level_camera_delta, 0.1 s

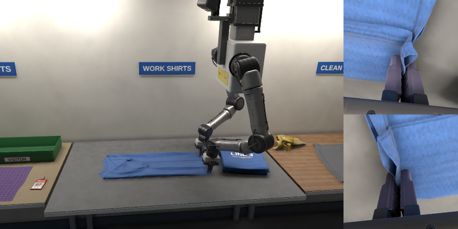R 218 928 1730, -12 99 -2, -98 -13 -14, 5. L 246 929 1524, -12 99 -1, 98 12 13, 5. Base. Camera 944, 1 35 94, 100 -2 0

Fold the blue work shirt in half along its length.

R497501501500500500499 L497501500500500500499 B500500500
